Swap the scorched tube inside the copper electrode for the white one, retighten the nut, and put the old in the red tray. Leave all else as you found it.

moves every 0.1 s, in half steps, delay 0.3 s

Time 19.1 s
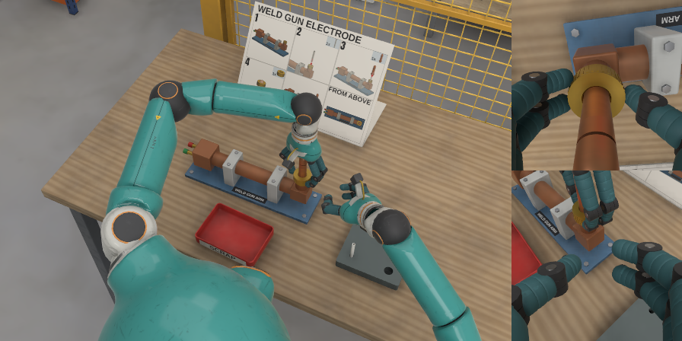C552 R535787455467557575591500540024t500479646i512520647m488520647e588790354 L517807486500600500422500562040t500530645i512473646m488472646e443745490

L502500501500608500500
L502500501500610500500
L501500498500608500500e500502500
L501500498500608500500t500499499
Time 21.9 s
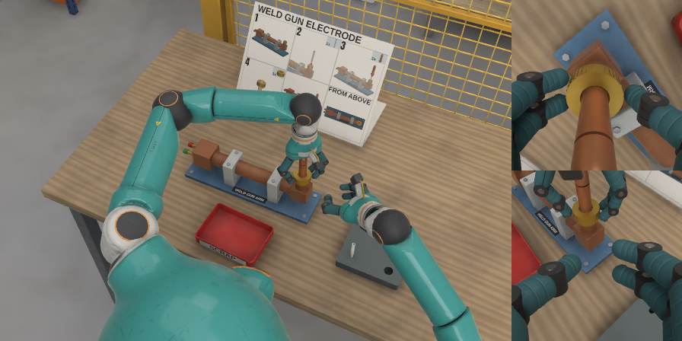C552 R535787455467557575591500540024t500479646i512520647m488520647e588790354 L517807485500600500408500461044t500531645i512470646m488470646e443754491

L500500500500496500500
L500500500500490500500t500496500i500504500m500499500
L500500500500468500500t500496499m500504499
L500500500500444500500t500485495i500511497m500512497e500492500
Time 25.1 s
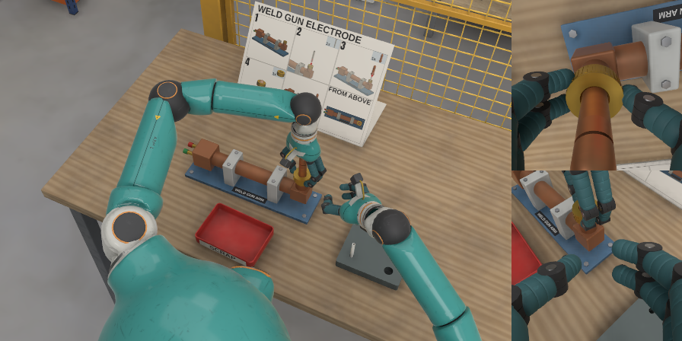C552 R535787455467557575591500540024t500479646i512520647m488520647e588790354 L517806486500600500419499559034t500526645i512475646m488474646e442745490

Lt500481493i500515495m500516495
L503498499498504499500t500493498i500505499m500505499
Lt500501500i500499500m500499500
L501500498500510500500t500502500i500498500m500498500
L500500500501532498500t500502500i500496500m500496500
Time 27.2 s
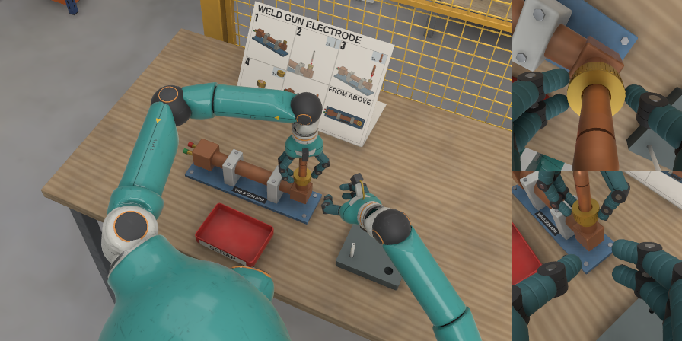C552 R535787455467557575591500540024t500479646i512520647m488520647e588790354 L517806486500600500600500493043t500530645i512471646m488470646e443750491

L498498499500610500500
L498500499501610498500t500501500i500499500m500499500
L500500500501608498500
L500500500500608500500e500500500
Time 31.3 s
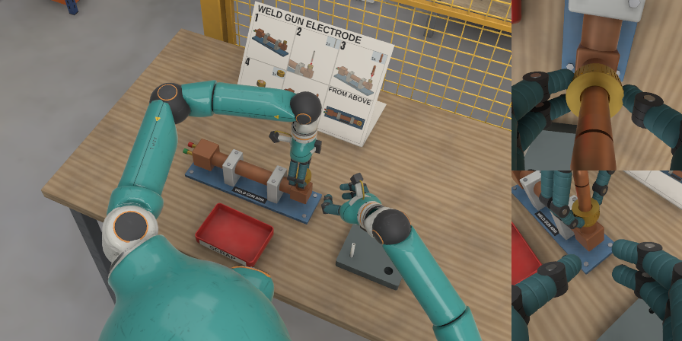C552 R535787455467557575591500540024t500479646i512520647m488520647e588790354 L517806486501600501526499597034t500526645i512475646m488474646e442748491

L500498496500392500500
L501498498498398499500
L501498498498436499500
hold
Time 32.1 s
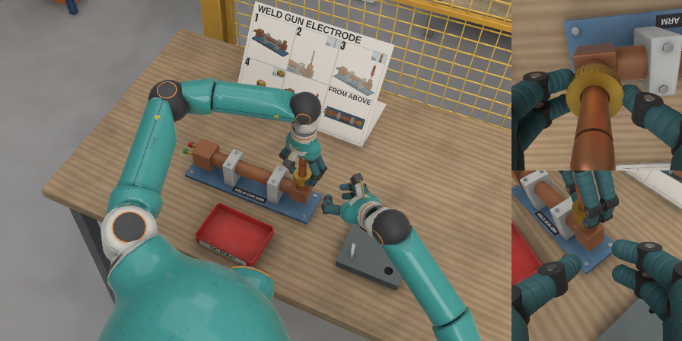C552 R535787455467557575591500540024t500479646i512520647m488520647e588790354 L517806486500600500418500557034t500526645i512475646m488474646e442745490

Lt500493498i500505499m500506499
L501498498500502500500t500501500i500499500m500499500
L501500498500504500500t500502500i500498500m500498500
L501500498500510500500t500503500i500497500m500497500
L500500500500530500500
L500500500500556500500m500498500
L502500501500582500500
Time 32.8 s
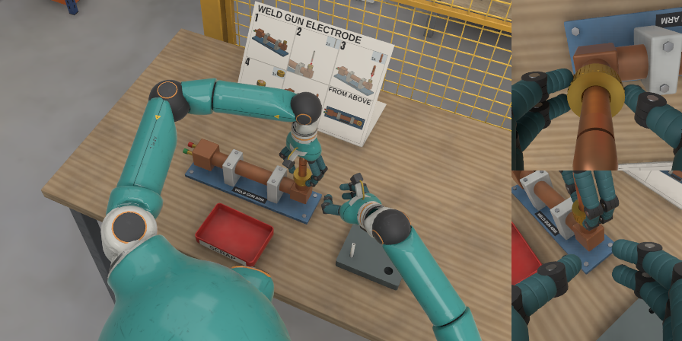C552 R535787455467557575591500540024t500479646i512520647m488520647e588790354 L517806486500600500419500559039t500529645i512473646m488472646e443745490

L502500501500600500500
L500500500500606500500t500499500
L500500500500608500500
L500500500498608499500e497502501
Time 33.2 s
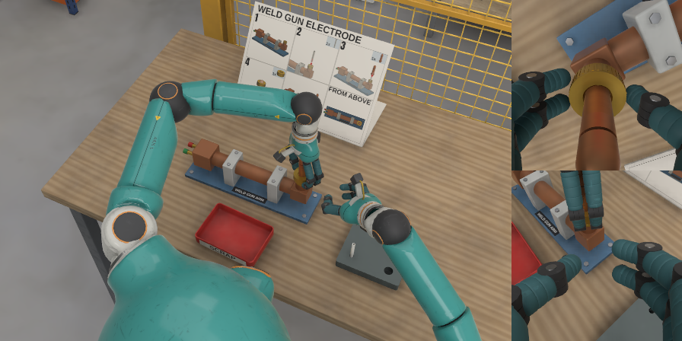C552 R535787455467557575591500540024t500479646i512520647m488520647e588790354 L517806486500600500467500594043t500531645i512471646m488470646e443747490

L500500500498608499500
L500500500501610498500
L500500500501610498500t500499499
L500500500500608500500
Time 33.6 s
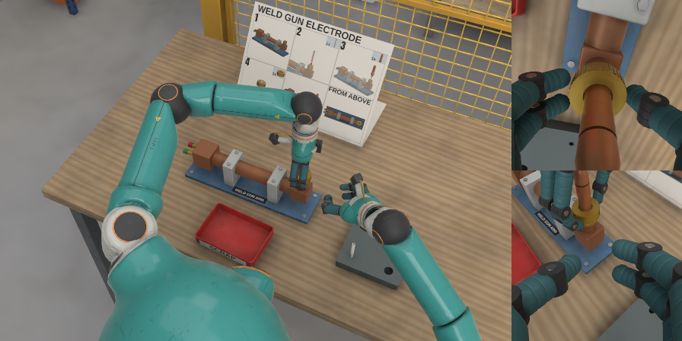C552 R535787455467557575591500540024t500479646i512520647m488520647e588790354 L517806486500600500537500593043t500531645i512471646m488470646e443748490

L500500500500608500500
L500500500501610498500
L501500498501608498500e500500500
L500500500500608500500
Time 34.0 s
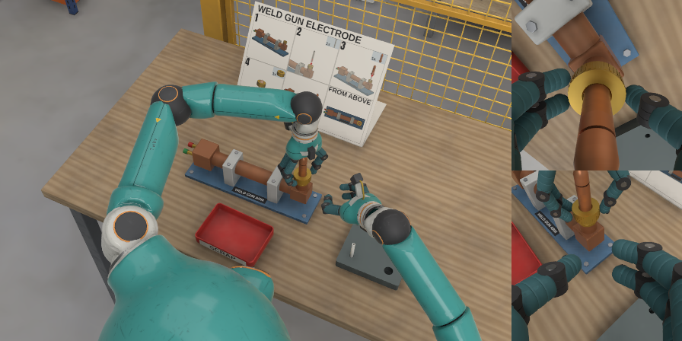C552 R535787455467557575591500540024t500479646i512520647m488520647e588790354 L517806486500600500594500535042t500530644i512471646m488470646e443749491

L500500500500610500500t500500501i500499500
L500500500500610500500t500501501m500499500
L498500499500608500500i500498500
L500500500499608497500
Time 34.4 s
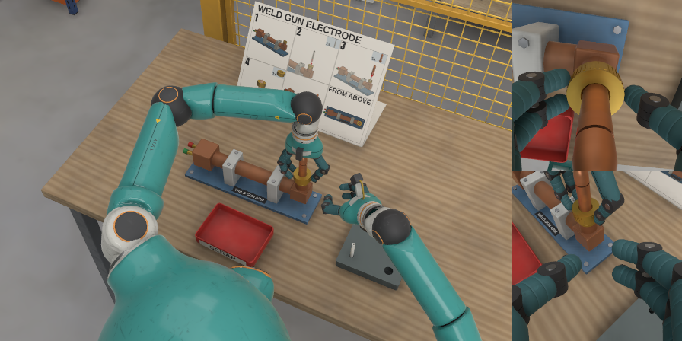C552 R535787454467557575591500540024t500479646i512520647m488520647e588790354 L517806485500600500583500445042t500530644i512471646m488470646e443751491

L500500500499610497500t500501500
L498500499500610500500
L500500500500608500500e503498499
L500500500500608500500
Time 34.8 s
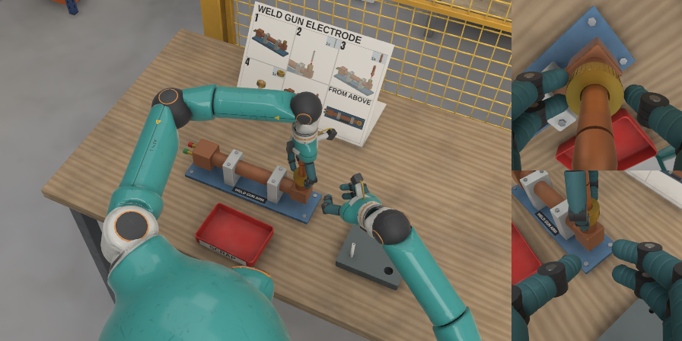C552 R535787454467557575591500540024t500479646i512520647m488520647e588790354 L517806485500600500525500403044t500531645i512470646m488470646e443752491

L500498500501608498500
L500500500501608498500
L499500502500602500500
L500500500500564500500
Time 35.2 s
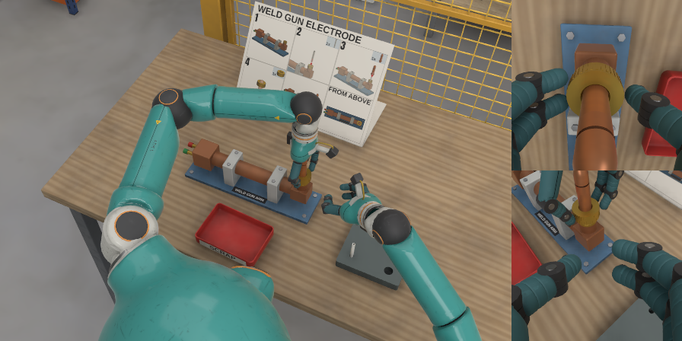C552 R535787454467557575591500540024t500479646i512520647m488520647e588790354 L517806485500600500437500422045t500532645i512469646m488470646e443753491

L500500500500522500500
hold
hold
L500500500500498500500t500497500i500504500m500504500
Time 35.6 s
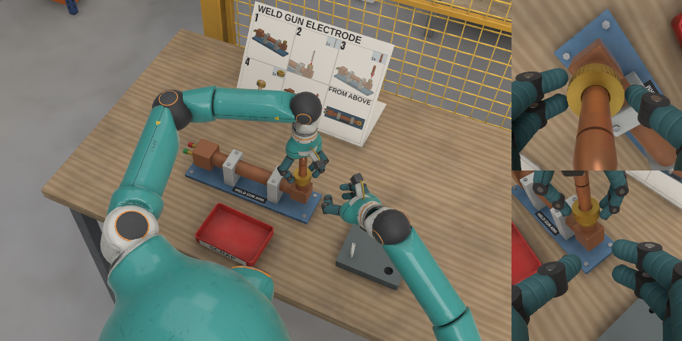C552 R535787455467557575591500540024t500479646i512520647m488520647e588790354 L517806485500600500408500461045t500532645i512469646m488470646e443754491

Lt500496500m500505500
L500500500500496500500i500504500
L500500500500490500500t500496500i500504500m500505500
L500500500500470500500t500501500i500501500m500499500
L500500500500444500500t500490498i500507499m500508498
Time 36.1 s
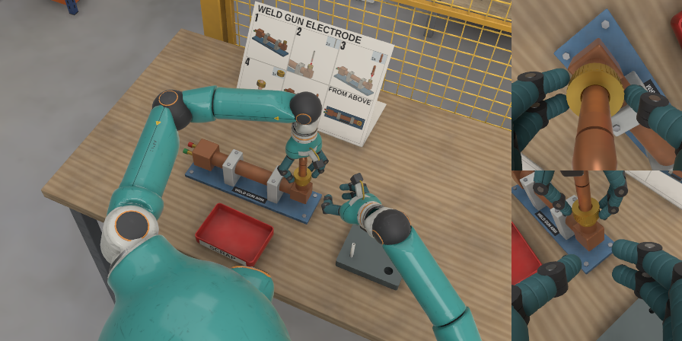C552 R535787455467557575591500540024t500479646i512520647m488520647e588790354 L517806485500600500408500461041t500530645i512472646m488472646e443754491

L500500500500418500500t500480493i500515496m500516495
L501500498500400500500t500471488i500521493m500523492e500490500
L500500500499392502500
L500498500499390502500t500472489i500521493m500523493
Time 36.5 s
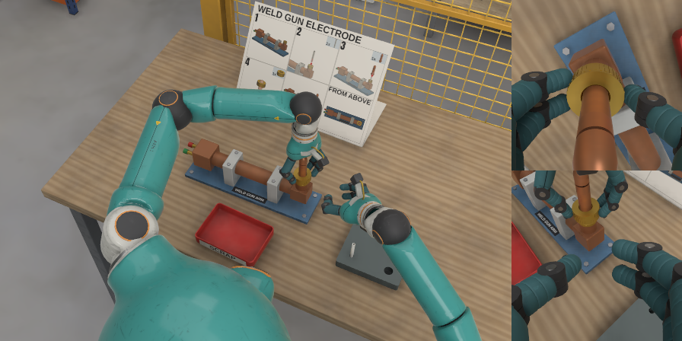C552 R535787455467557575591500540024t500479646i512520647m488520647e588790354 L517806486500600500420500440039t500529645i512473646m488473647e443753491

L500498500500392500500
L500498500500392500500
L500498500499390502500t500473489
L498498499499390502500
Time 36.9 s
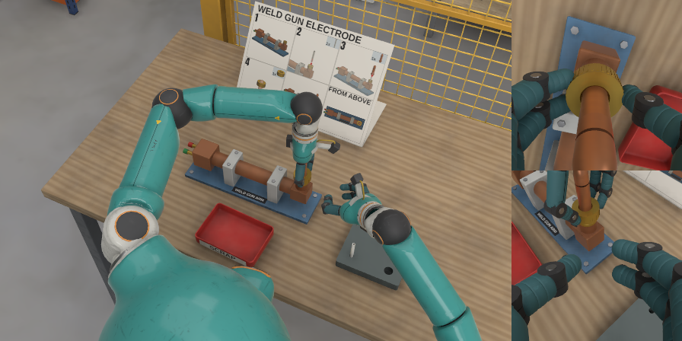C552 R535787454467557575591500540024t500479646i512520647m488520647e588790354 L517806485500600500487500401035t500526645i512475646m488474646e443752491

L498498499500390500500
L498498499500392500500e498488499
L498498499500392500500
L498498499500390500500
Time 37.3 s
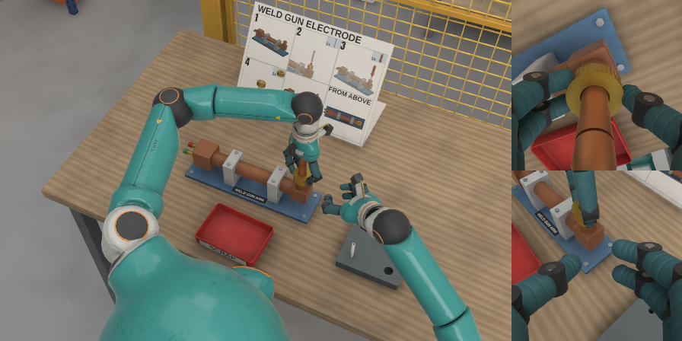C552 R535787455467557575591500540024t500479646i512520647m488520647e588790354 L517806486500600500572500431035t500526645i512475646m488474646e443751491

L499498497499390502500
L499498497497392501500
L499498497500392500500
L499498497500390500500
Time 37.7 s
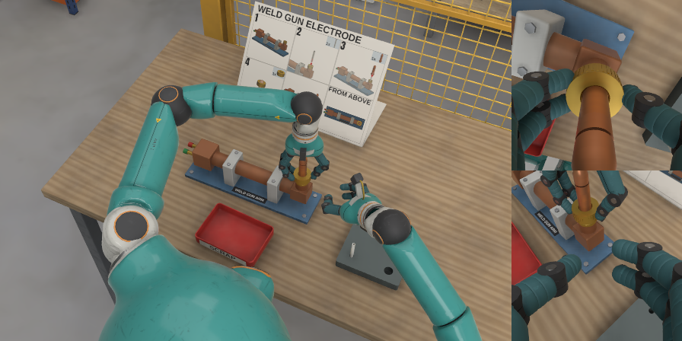C552 R535787455467557575591500540024t500479646i512520647m488520647e588790354 L517806486500600501600500496035t500526645i512475646m488474646e443750491

L499498497500392500500e498488499
L499498497500392500500
L499498497500390500500
L500498496500390500500t500474490i500520493m500522493
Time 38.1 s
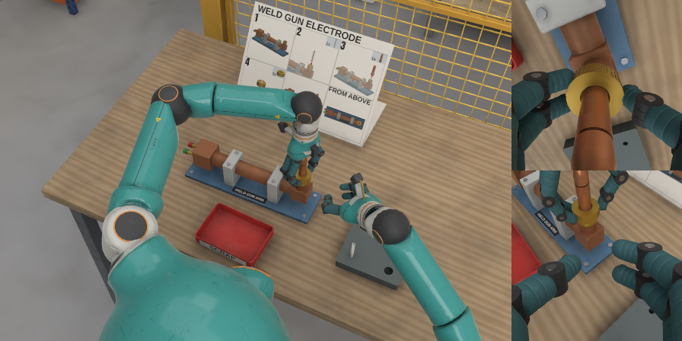C552 R535787455467557575591500540024t500479646i512520647m488520647e588790354 L517806486500600500562500578034t500526645i512475646m488474646e443748491

L500498496499392502500
L500496496499392502500
L501494498500392500500
L501494498500398500500e500484496
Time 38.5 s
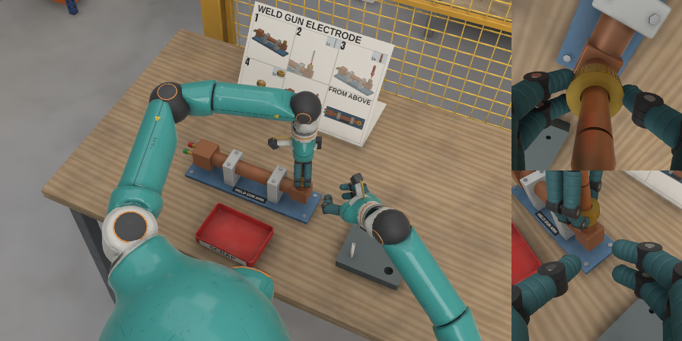C552 R535787455467557575591500540024t500479646i512520647m488520647e588790355 L517806486500600500494500600034t500526645i512475646m488474646e442747490

L501494498500436500500
L501496498500478500500
hold
hold
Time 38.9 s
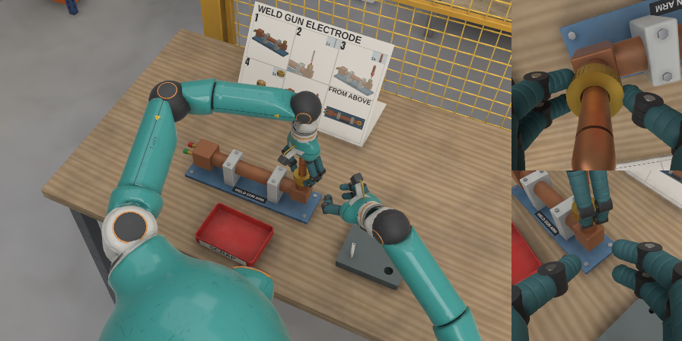C552 R535787455467557575591500540024t500479646i512520647m488520647e588790354 L517805486500600500420500560034t500526645i512475646m488474646e442744490

hold
hold
hold
L500498500
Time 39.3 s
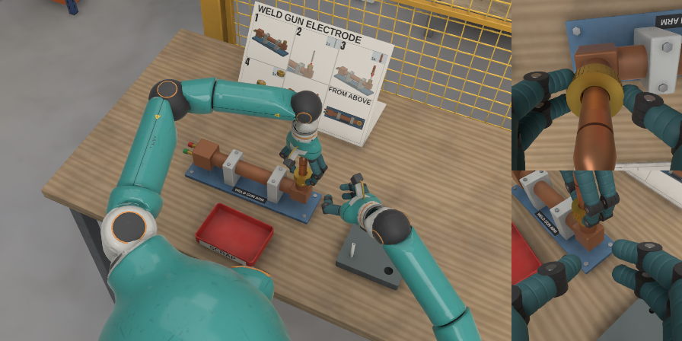C552 R535787455467557575591500540024t500479646i512520647m488520647e588790354 L517805486500600500418500557034t500526645i512475646m488474646e443744490

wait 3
L500502500t500487496i500510497m500511497
L500504500t500501500i500501500m500501500
Lt500502500i500499500m500499500
Lt500502500i500497500m500497500
L500488500t500502500i500497500m500497500
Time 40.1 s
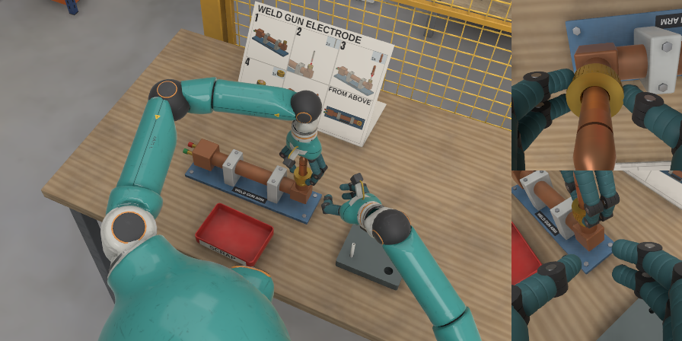C552 R535787455467557575591500540024t500479646i512520647m488520647e588790354 L517805486500600500418500557036t500527645i512475646m488474646e443744490

L498478499
L497474501
L496480503i500498500m500498500
L499488502i500498500
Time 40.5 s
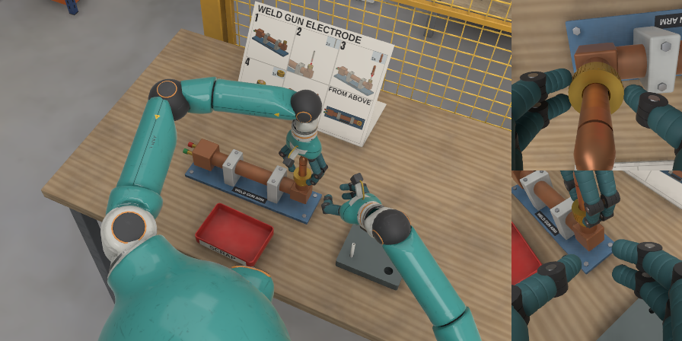C552 R535787455467557575591500540024t500479646i512520647m488520647e588790354 L517804486500600500418500557041t500530645i512472646m488471647e443744490

Lt500501500
L500498500
Li500499500
Lt500497500i500504500m500504500
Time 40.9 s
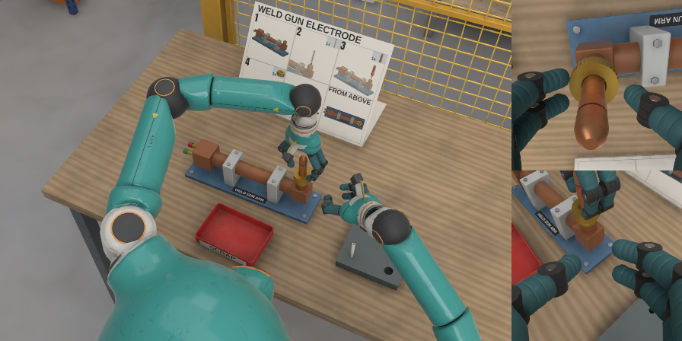C552 R535787455467557575591500540024t500479646i512520647m488520647e588790354 L516800486500600500418500557044t500531645i512470646m488470647e442742489

Lt500496500m500505500
hold
Lt500496500i500504500m500505500
Lt500496500i500504500m500505500
Li500504500m500505500
Lt500496500i500504500m500505500
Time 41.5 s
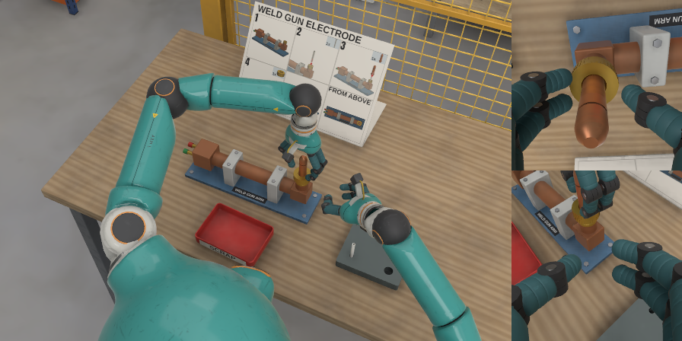C552 R535787455467557575591500540024t500479646i512520647m488520647e588790354 L516800486500600500418500557037t500528645i512474646m488474647e442742489

Lt500496500i500504500m500505500
Li500504500m500505500
Lt500496500i500504500m500505500
Lt500496500i500504500m500505500
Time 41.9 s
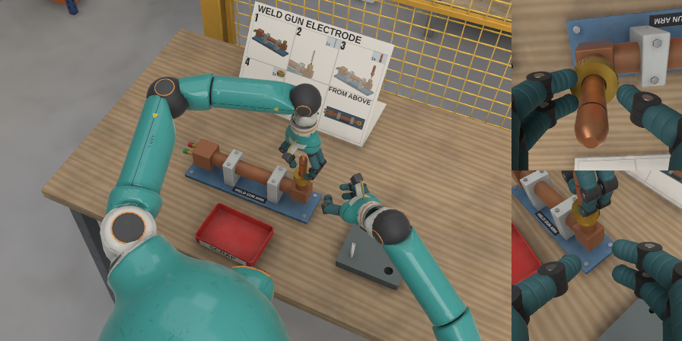C552 R535787455467557575591500540024t500479646i512520647m488520647e588790354 L516800486500600500418500557029t500524645i512477646m488478647e442742489

Li500504500m500505500
Lt500496501i500504501m500501500
Lt500496501i500504501m500499500
Lt500496500i500504500
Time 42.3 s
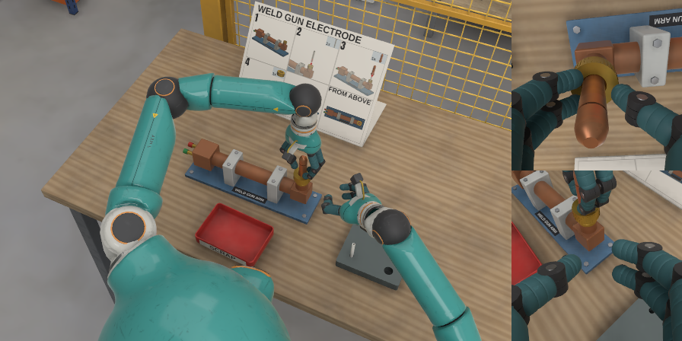C552 R535787455467557575591500540024t500479646i512520647m488520647e588790354 L516800486500600500418500557019t500519645i512482646m488484647e442742489

Lt500494500i500506500
Lt500500499i500506500
Lt500495498i500504498m500504498
Lt500488494i500509495m500511496
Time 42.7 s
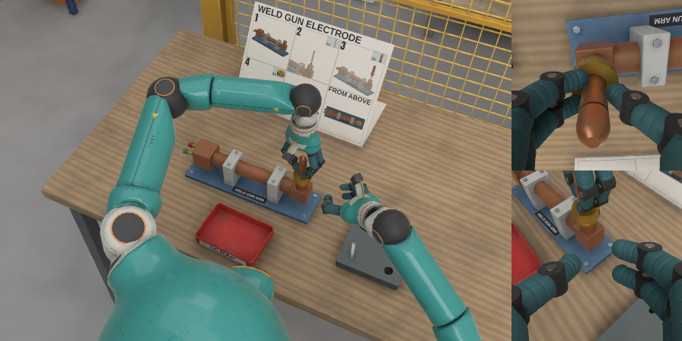C552 R535787455467557575591500540024t500479646i512520647m488520647e588790354 L516800486500600500418500557014t500516646i512486647m488484647e442742489

Lt500484493i500511494m500513495
L500498500t500487495i500508497m500510497
L500482500t500486494i500508497m500512496
R499500502 L502462501
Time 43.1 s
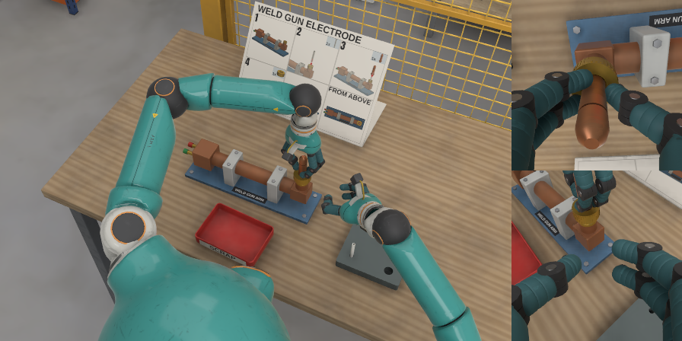C552 R535787455467557575591500540024t500479646i512520647m488520647e588790354 L516800486500600500418500557009t500514645i512490646m488485646e442742489

R495506511505498503500 L502444501t500487494i500509496
R487516521513496506500 L501430503t500485493i500510496m500515494
R482526531520494510500 L496424516t500483492i500510495m500517493
R478532540525494513500 L490432533t500481491i500510496m500519492
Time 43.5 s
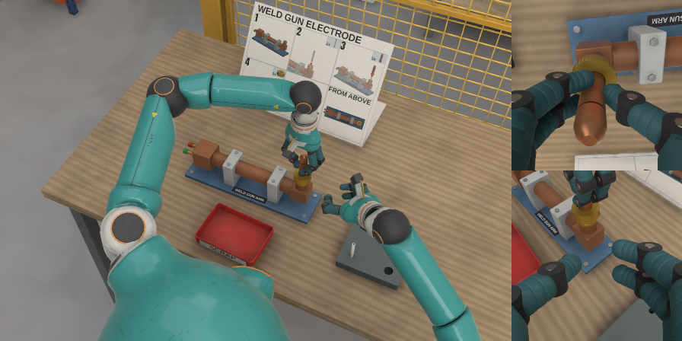C552 R535787455467557575591500540024t500479646i512520647m488520647e588790354 L516797486500600500418500557008t500513645i512490646m488484647e442741489

R475536546529492514500 L479466559i500508496m500520491
R474538547529492514500 L469494583t500481490i500506498m500522490
R475536546527492514500 L468506591i500501501m500525490
R478530540525492513500 L472504582t500484491i500498502m500526488
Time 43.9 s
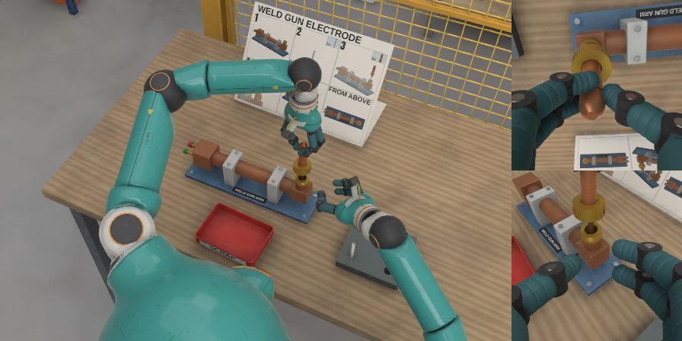C552 R530793463459541581589501545024t500479646i512520647m488520647e581804354 L515781491500600500418501557005t500511645i512496643m488483647e440735488

R483522529520494510500 L478504561
R490516520514498507500e487516504 L486502542
R495508509 L494498521
Li500498501m500527487
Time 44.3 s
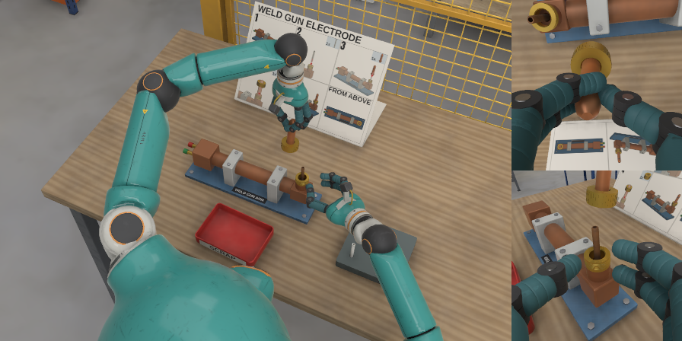C552 R525799473450521584586501551024t500479646i512520647m488520647e574813355 L508782509500600499418500557002t500509644i512499643m488481648e437737489

R498498499
R498500499 Lt500485492i500497502m500528487
hold
hold
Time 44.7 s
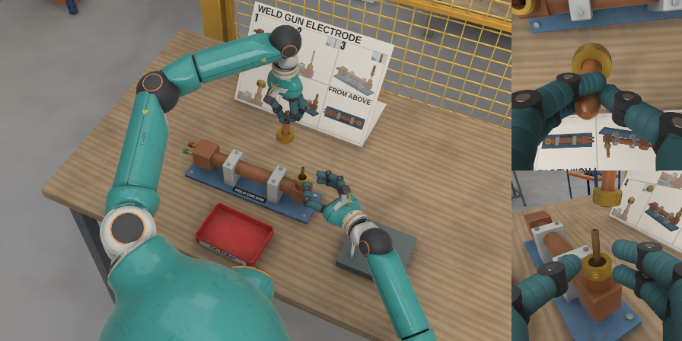C552 R524801474450516585586500551024t500479646i512520647m488520647e574814356 L506782513500600500418500557002t500509644i512499643m488481648e437737489

hold
L500500500i500496502
R500500500
hold
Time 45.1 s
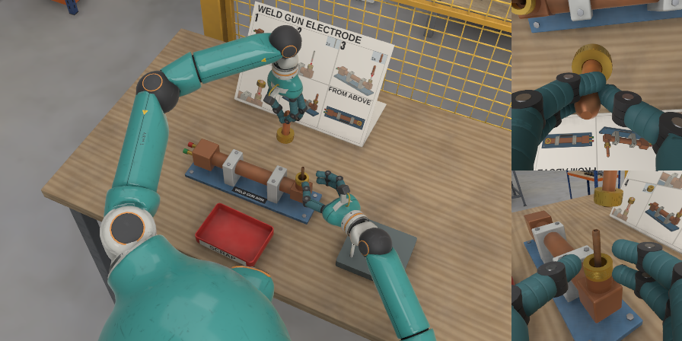C552 R524801474450516585586500551024t500479646i512520647m488520647e574814356 L506782513500600500418500557002t500509644i512499643m488481648e437737489

Li500495503m500528486
hold
R497500505
R489502517
R484504528 Li500494503
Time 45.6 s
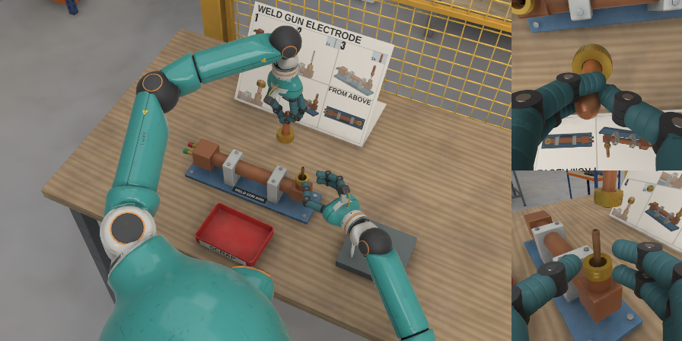C552 R524801474450516585586500551024t500479646i512520647m488520647e574814356 L506783513500600500418500557002t500509644i512499643m488481648e437737489

R481506533
R481506529
R486502524
R490502515 Li500493503
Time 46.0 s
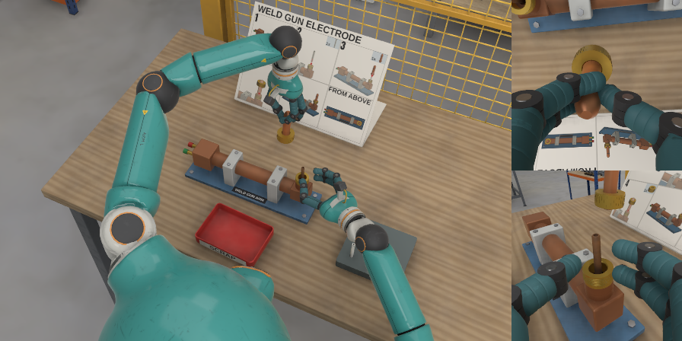C552 R522801478449516585586500551024t500479646i512520647m488520647e572814359 L506783513500600500418500557002t500509644i512499643m488481648e437737489

R495502506
hold
hold
R501500498503500499500t500504500i500496500m500496500
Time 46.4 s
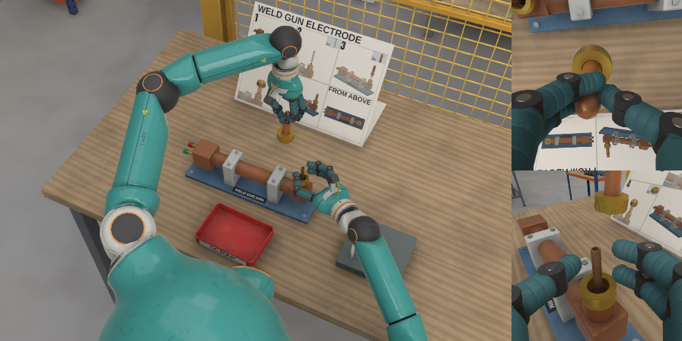C552 R518802483449516585586500551024t500479646i512520647m488520647e569814365 L506783513500600500418500557002t500509644i512499643m488481648e437737489

R503500499t500505500i500495500m500495500
Rt500505500i500495500m500495500
Rt500505500i500495500m500495500
Rt500505500i500495500m500495500
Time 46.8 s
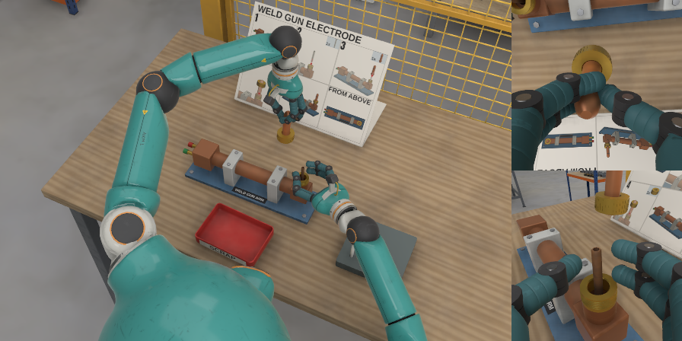C552 R518802483450515585586499551019t500482646i512518647m488518647e569814364 L506783513500600500418500557002t500509644i512498643m488481648e437737489

Rt500505500i500495500m500495500
Rt500505500i500495500m500495500
Rt500505500i500495500m500495500
Rt500500499i500499500m500495500
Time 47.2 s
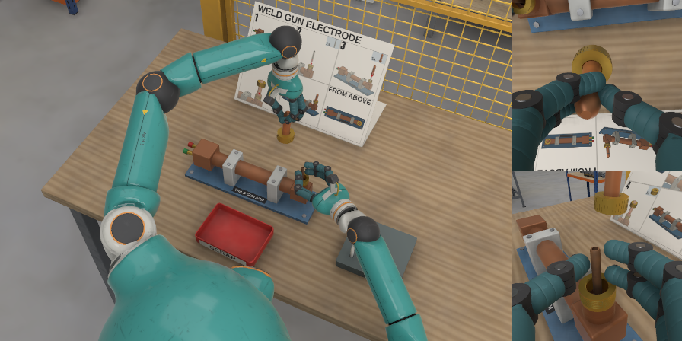C552 R518802483450515585586499551009t500487646i512513647m488513647e569814364 L506783513500600500418500557002t500509644i512498643m488481648e437737489

Rt500505497i500496498m500496498
Rt500510495i500493496m500493496
Rt500515493i500490495m500491495
Rt500514494i500491496
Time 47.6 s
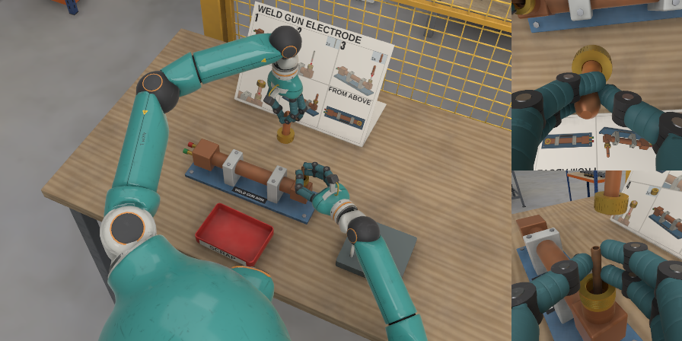C552 R518802483450515585586499551005t500488646i512510647m488510647e569814364 L506783513500600500418500557002t500509644i512498643m488481648e437737489

hold
R500496500
R500484500
R500468500
